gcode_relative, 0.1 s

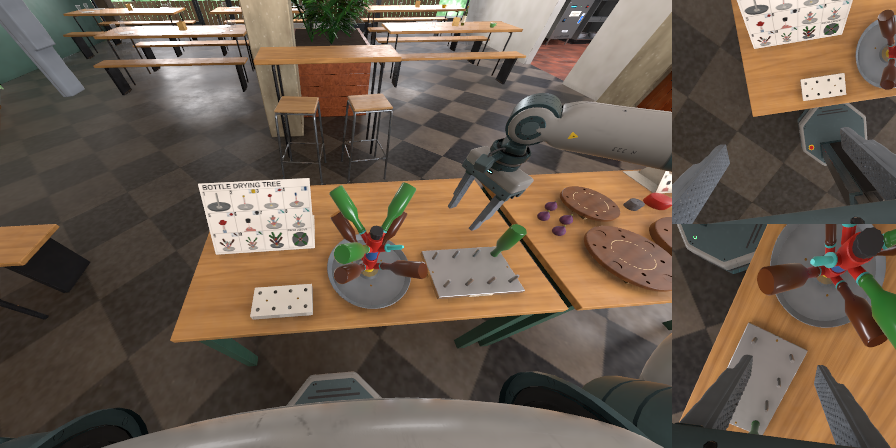R 511 -379 372, 3 3 -100, 95 32 3, 72. L 447 357 723, 0 0 -100, 0 -100 0, 128. Base. Camera 131 -6 819, 64 -5 -77, -7 -100 0

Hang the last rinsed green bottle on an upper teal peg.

T1 G91 G1 X4.0 Y-21.1 Z-7.8 A1.5 B-0.2 C-2.9 S71.6
T2 G91 G1 X0.0 Y-0.4 Z0.1
